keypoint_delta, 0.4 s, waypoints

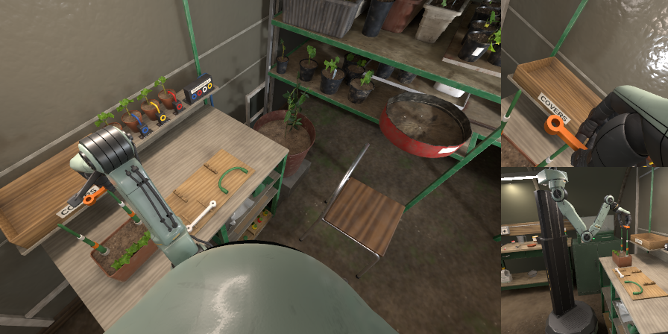R -392 548 334, -6 100 6, -86 -9 50, 7, tips 20 42 149, 28 69 151, 5 67 149, -16 63 145. Base. Camera 929, 0 81 58, 100 0 0

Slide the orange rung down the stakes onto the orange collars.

R433507457494500503505501496t501521493i499487496m501497499r501496499 B500500500
